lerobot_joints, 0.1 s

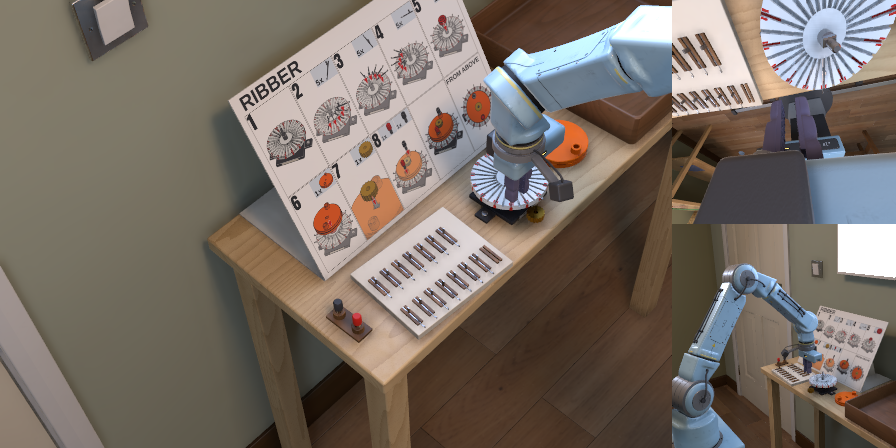R joints -16 31 -14 105 -4 53 -17, 549 43 847, 0 0 -100, -1 -100 0, 12. Torso joints 397. Camera 4 796 1887, 51 -40 -77, -69 -72 -8
{"j1.pos": -15.6, "j2.pos": 30.6, "j3.pos": -14.3, "j4.pos": 105.2, "j5.pos": -3.9, "j6.pos": 52.9, "j7.pos": -17.1, "grip.pos": 17, "t1.pos": 396.9}

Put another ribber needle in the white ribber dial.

{"j1.pos": -22.9, "j2.pos": 31.4, "j3.pos": -14.3, "j4.pos": 105.8, "j5.pos": -2.9, "j6.pos": 51.4, "j7.pos": -7.9, "grip.pos": 17, "t1.pos": 396.8}
